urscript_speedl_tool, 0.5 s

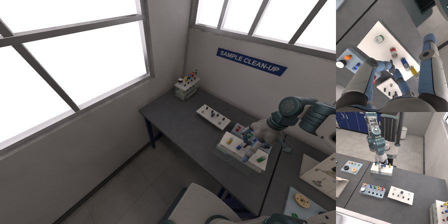R 413 529 252, -6 100 0, -78 -5 62, 10, tips 0 -15 156, 108 0 151, 0 15 157, -98 0 156. Base. Camera 734, 0 76 65, 100 0 0

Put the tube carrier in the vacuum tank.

speedl(in_tool([-0.002, 0.000, 0.063, 0.00, 0.00, 0.00]), a=5)
rq_move(254)
set_thumb([0.000, 0.000, 0.000])
set_index([0.000, 0.000, 0.000])
set_middle([0.000, 0.000, 0.000])
set_ring([0.000, 0.000, 0.000])
set_base([0.000, 0.000, 0.000])
